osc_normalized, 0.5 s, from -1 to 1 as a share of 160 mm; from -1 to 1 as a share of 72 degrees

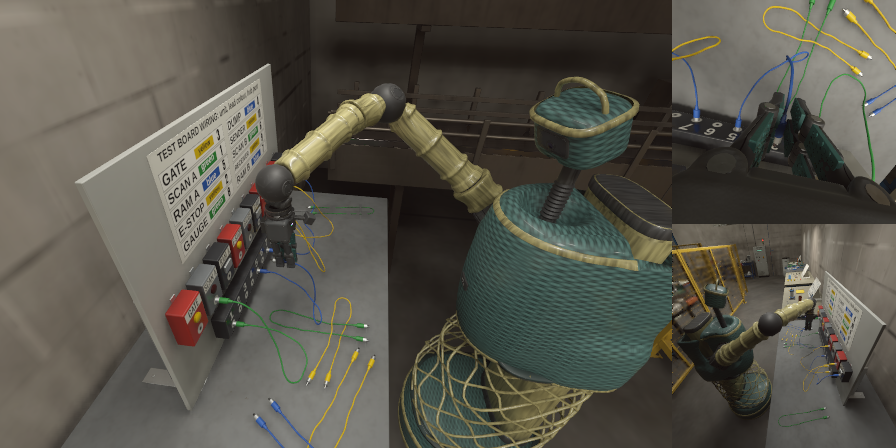R 722 98 238, -5 -1 -100, 5 100 -1, 12. Base. Camera 539 746 831, 6 -81 -58, -100 -10 2

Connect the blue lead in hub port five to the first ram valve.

[0.343, 0.419, 0.036, 0.004, -0.002, 0.017, 1.00, 0.000, 0.000, 0.000]
